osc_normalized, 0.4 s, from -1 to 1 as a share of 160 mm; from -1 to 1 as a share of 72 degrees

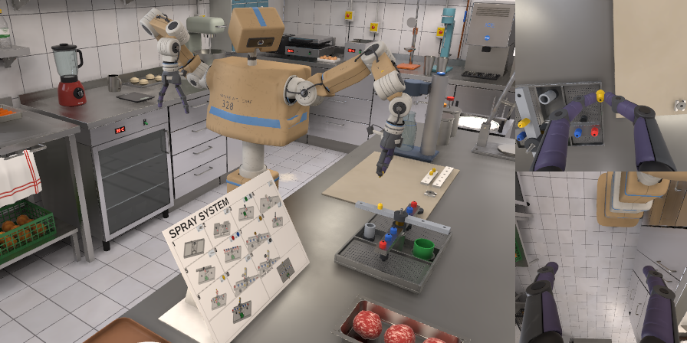R 288 -193 289, 0 0 -100, 0 100 0, 126, tips 0 -74 146, 0 74 147. L 165 642 178, -1 -13 -99, -100 2 0, 8, tips 0 12 145, 0 -13 146. Base. Camera 1544 1071 774, -76 -51 -40, -56 83 1

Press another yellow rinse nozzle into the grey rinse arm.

[-0.002, 0.000, 0.001, 0.000, 0.002, 0.000, -1.00, 0.000, 0.000, 0.000, 0.000, 0.000, 0.000, -0.002, 0.000, 0.000, 0.000, 0.000, 0.000, 1.00, 0.000, 0.000, 0.000, 0.000, 0.000, 0.000, 0.514, 0.005, 0.000]
